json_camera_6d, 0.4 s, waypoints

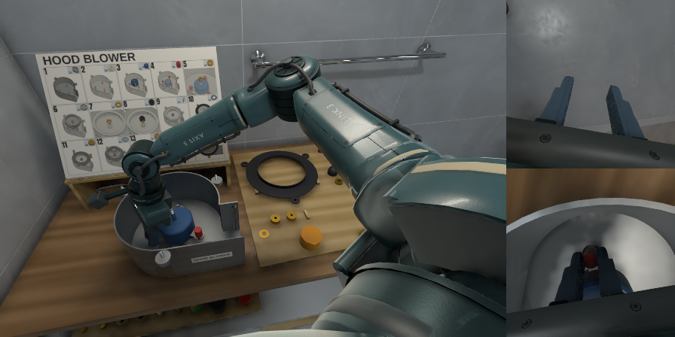R -237 159 532, -16 84 52, -65 -48 59, 16. L -179 997 237, 34 86 37, 2 39 -92, 41. Base. Head -40 40. Camera 1312, 0 -77 -64
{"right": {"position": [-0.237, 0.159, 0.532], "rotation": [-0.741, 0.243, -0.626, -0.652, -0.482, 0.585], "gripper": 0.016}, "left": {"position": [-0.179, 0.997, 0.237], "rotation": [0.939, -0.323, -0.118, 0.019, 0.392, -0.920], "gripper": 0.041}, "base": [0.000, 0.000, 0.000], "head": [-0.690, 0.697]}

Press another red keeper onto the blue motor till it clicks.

{"right": {"position": [-0.237, 0.157, 0.532], "rotation": [-0.740, 0.242, -0.627, -0.652, -0.485, 0.583], "gripper": 0.026}, "left": {"position": [-0.179, 0.997, 0.237], "rotation": [0.939, -0.321, -0.121, 0.016, 0.393, -0.919], "gripper": 0.041}, "base": [-0.001, 0.000, -0.001], "head": [-0.689, 0.696]}
